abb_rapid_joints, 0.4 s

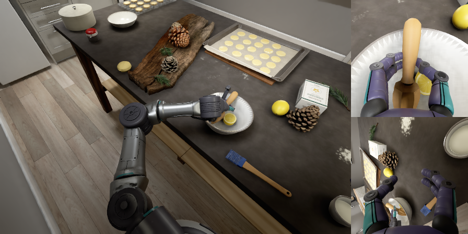R joints 146 35 58 94 106 59 26, 426 -130 171, 66 14 -74, -63 -43 -64, 34, tips 0 -23 96, 8 22 97, -8 22 97. L joints 96 55 97 102 53 68 -36, 479 234 67, 80 6 -60, 5 -100 -3, 13, tips 0 12 96, 8 -13 96, -8 -11 97. Torso joints 204. Camera 33 54 556, 43 44 -79, 71 -70 0
T_ROB_R: MoveAbsJ [145.6,34.8,57.8,94.2,106.1,59.3,25.6], vmax, fine, tool0;
T_ROB_R: g_MoveTo 33.8;
T_ROB_R: Set_thumb [0.0,-23.0,96.1];
T_ROB_R: Set_index [7.6,22.1,96.9];
T_ROB_R: Set_middle [-7.6,22.1,96.7];
T_ROB_L: MoveAbsJ [95.9,55.4,97.1,102.3,53.0,68.0,-35.5], vmax, fine, tool0;
T_ROB_L: g_MoveTo 12.9;
T_ROB_L: Set_thumb [0.0,12.3,95.7];
T_ROB_L: Set_index [7.6,-13.0,96.4];
T_ROB_L: Set_middle [-7.6,-10.9,96.7];
Set_torso [203.7];

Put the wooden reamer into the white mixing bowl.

T_ROB_R: g_MoveTo 33.5;
T_ROB_R: Set_thumb [0.0,-22.9,96.1];
T_ROB_R: Set_index [7.6,21.9,97.0];
T_ROB_R: Set_middle [-7.6,22.5,96.6];
T_ROB_L: g_MoveTo 15.3;
T_ROB_L: Set_thumb [0.0,13.2,95.6];
T_ROB_L: Set_index [7.6,-15.0,96.6];
T_ROB_L: Set_middle [-7.6,-11.7,96.6];
